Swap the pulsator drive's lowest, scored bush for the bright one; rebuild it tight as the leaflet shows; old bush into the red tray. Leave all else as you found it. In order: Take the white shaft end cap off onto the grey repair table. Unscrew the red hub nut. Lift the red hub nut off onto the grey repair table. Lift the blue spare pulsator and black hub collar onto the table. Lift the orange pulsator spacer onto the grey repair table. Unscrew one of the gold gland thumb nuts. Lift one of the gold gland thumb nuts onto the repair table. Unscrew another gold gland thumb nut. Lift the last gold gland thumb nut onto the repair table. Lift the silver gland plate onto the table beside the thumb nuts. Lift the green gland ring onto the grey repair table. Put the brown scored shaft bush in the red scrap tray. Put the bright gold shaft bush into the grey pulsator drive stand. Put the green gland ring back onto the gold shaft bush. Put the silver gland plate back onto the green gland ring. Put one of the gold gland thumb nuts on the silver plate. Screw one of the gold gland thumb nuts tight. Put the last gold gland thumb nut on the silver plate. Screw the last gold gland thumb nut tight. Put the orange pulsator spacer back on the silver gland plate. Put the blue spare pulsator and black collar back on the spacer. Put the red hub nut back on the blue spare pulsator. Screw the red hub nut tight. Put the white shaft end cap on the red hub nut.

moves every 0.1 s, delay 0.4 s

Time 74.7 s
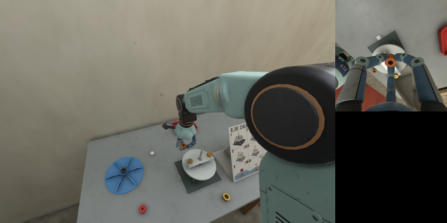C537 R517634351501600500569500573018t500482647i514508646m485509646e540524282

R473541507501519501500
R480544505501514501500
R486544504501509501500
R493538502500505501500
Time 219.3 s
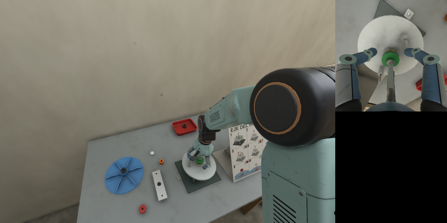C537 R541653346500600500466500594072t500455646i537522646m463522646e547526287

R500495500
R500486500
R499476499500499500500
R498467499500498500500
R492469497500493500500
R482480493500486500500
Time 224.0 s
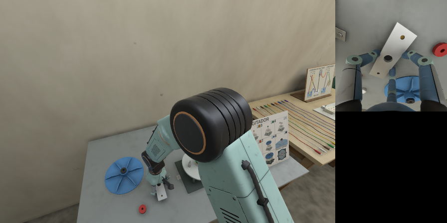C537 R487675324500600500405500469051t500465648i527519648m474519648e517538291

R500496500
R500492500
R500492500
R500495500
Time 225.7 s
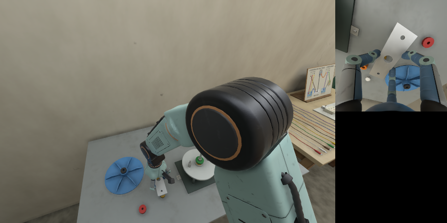C537 R487659324500600500405500469050t500465648i526519646m474519647e524529283

R536470516499530499500
R542476518500535499500
R544481518500536499500
R545482519500537499500
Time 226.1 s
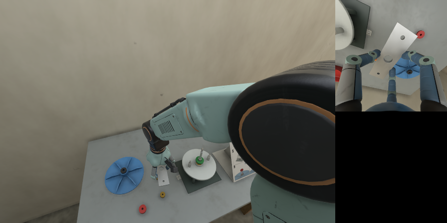C537 R492638326500600500401500484050t500465648i526519646m474519647e534521273

R544482519500537498500
R545482519500537498500
R544483519500536498500
R540488517500533498500
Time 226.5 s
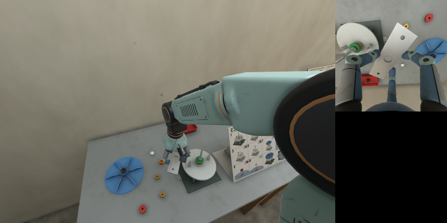C537 R510627334500600499406500533050t500465648i526519646m474519647e542518268

R534494515500529498500
R524506511500520499500
R515517507500512499500
R507518503500506499500
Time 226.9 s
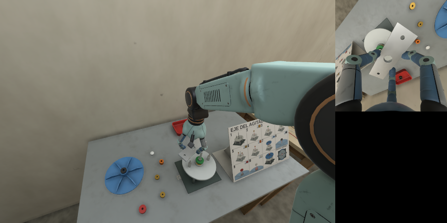C537 R529619342501600498437502577050t500465648i526519646m474519647e546517268

R501512501
R500507499
hold
R500500500
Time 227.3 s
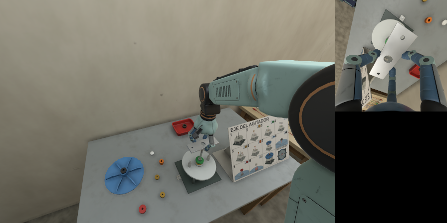C537 R540622347502600497465503594050t500465648i526519646m474519646e548519272

hold
hold
R500508500501500500500
R500517500
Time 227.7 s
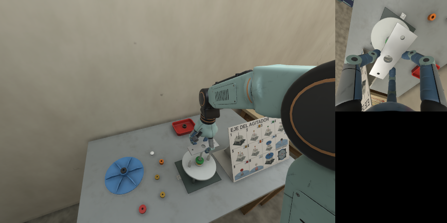C537 R540625347502600497466503594050t500465648i526519646m474519646e548519274

R500525500
R500530500
R500528501
R500524500
R500517500
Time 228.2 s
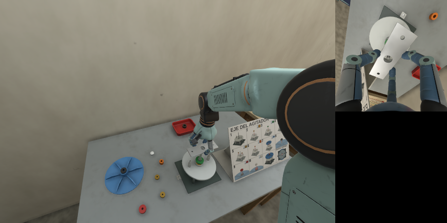C537 R540630347502600498466503594050t500465648i526519646m474519646e548520275

R500511500
hold
hold
hold
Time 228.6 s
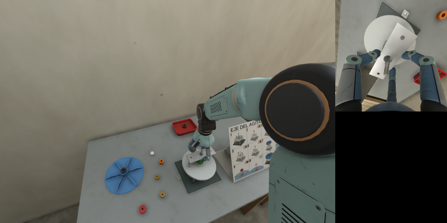C537 R540642347502600498466503594050t500465648i526519646m474519646e547523281

R500501499499500500500
R500503499498500499500
R500506500
R500508500
R500510500
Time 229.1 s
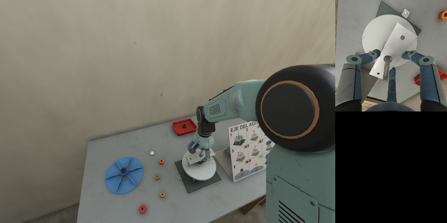C537 R540644347502600498466503594050t500465648i526519646m474519646e547524283

R500511500
R500511500
R500509500
R500505500
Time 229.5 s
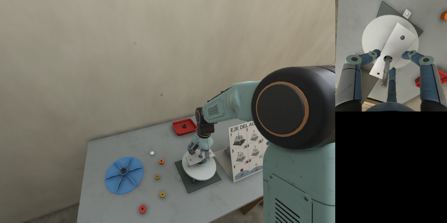C537 R540646347503600496466505594050t500465648i526519646m474519646e546525285

hold
hold
R500501500t500505498i503495501m496495500
Rt500508497i504493501m495492500
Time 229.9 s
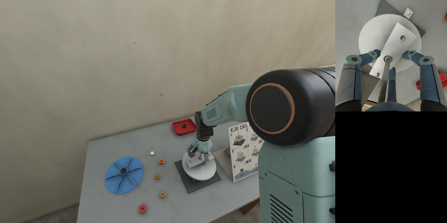C537 R540651347503600496466505594050t500465648i526519646m474519646e546527288

Rt500511495i505490501m493490499
Rt500515494i505487500m494488499
Rt500520493i504485499m494486499
Rt500516496i499492499m499493500
Rt500506499i500497500m499497500
Rt500499500i501501500m500501500
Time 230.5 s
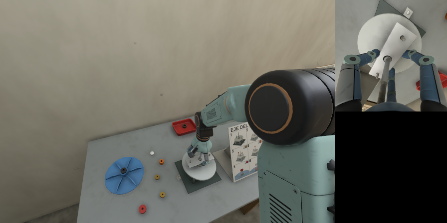C537 R540651347503600497466504594054t500463647i529518647m471518647e546527288

Rt500496500i503501500m497501500
R500499500t500495500i505502500m495502500
R500490500t500490500i512505499m490504500
R500478499t500495500i512504498m489504499
R500467499i506502499m494502500
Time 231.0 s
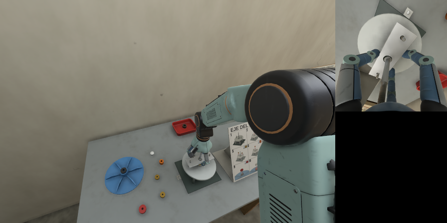C537 R540651347503600497466504594055t500463647i529519648m471519647e546527288

R498462499500499500500t500501500i501500500m499500500
R491467499500495500500i498499500
R484479497499491500500
R477493496499488500500
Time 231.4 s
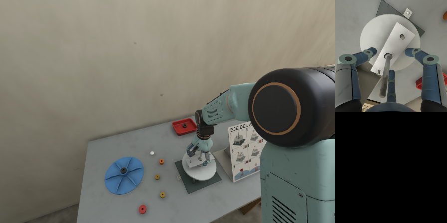C537 R540647347503600496466504594074t500454647i539523647m462523647e546525285

R471504495500485501500
R467510494500482502500
R466512493500481502500
R465512493500481501500
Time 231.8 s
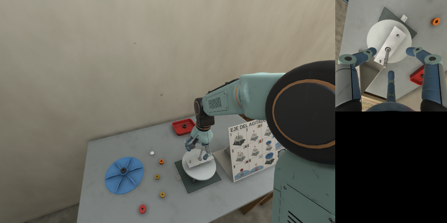C537 R537633346503600497459504591075t500455647i539523647m461523647e546521278

R465512493500482501500
R465512493500482502500
R466513493500481502500
R466513493501481501500
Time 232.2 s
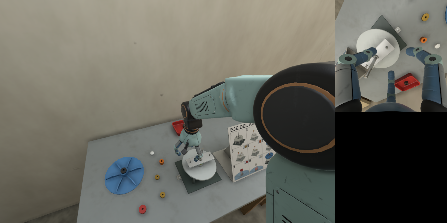C537 R523637344503600497438504578074t500455647i539523647m461523647e542522278

R466514493501482501500
R465517493500482502500
R466523493500482502500
R469533494501483501500
